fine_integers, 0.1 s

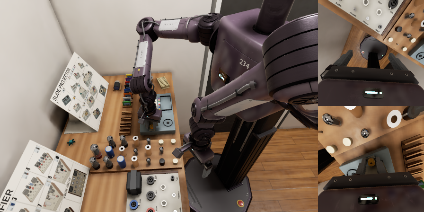R 367 -219 67, 0 0 -100, 78 -63 0, 28. L 305 97 197, 0 0 -100, 8 -100 0, 110. Base. Camera 540 369 864, -24 -64 -73, -92 40 -4
36711,-21884,6698,-28318,-13591,-73,2804,30523,9708,19686,-31360,-1264,50,11000,0,0,0

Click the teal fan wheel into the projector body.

36647,-22030,9485,-28201,-13751,43,2804,30483,9699,19701,-31361,-1263,46,11000,5,4,0
